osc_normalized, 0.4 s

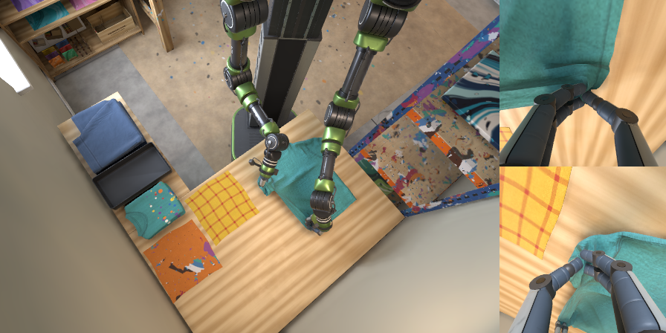R 483 -102 72, 19 -4 -98, -92 36 -19, 0, tips 0 -6 145, 12 5 147, -12 5 146. L 683 113 42, 7 -11 -99, 83 55 0, 0, tips 0 8 145, 12 -4 147, -12 -3 146. Base. Camera 826 -263 1399, -30 7 -95, 1 100 7

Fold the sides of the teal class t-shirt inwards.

[-0.108, 0.162, 0.146, 0.011, -0.116, -0.140, 1.00, 0.000, 0.000, 0.000, 0.000, 0.000, 0.000, 0.000, 0.000, 0.000, -0.050, 0.077, 0.063, -0.112, -0.076, 0.001, 1.00, 0.000, 0.000, 0.000, 0.000, 0.000, 0.000, 0.000, 0.000, 0.000, 0.000, 0.000, 0.000]
